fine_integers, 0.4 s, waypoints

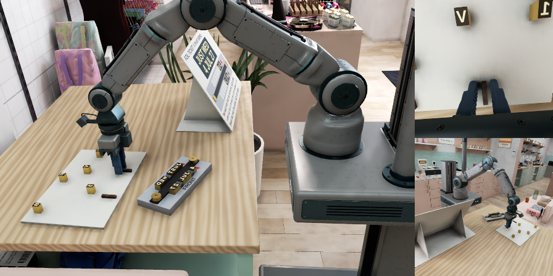R 643 30 22, 0 0 -100, -6 -100 0, 20. Base. Camera 253 916 629, 13 -86 -49, -99 -11 -6
64268,2952,2219,-31387,874,-11,1961,0,0,0

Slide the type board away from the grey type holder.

64264,2955,3220,-31390,860,-3,1957,1,4,-2
